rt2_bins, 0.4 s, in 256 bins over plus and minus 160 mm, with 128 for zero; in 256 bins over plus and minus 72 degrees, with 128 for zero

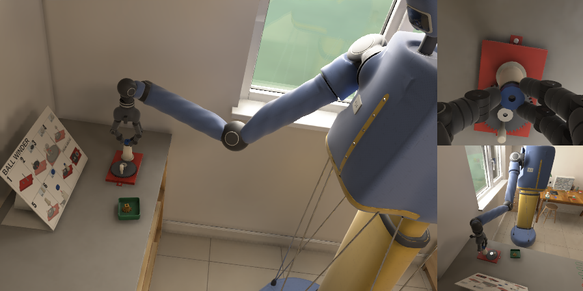R 921 -405 129, 0 0 -100, -100 -1 0, 18, tips 0 -21 176, 15 20 178, -15 18 178. Base. Camera 724 1002 1237, -11 -78 -61, -99 3 14

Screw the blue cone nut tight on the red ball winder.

0 127 126 128 128 128 46 251 128 132 126 128 124 126 128 124 127 128 128 128
